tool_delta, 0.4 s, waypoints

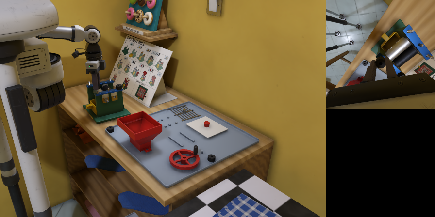R -290 522 1243, 0 100 0, 3 0 100, 25. Base. Camera 693, 0 46 89, 100 -1 0

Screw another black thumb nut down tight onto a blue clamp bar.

R499500520500500500475 B500500500
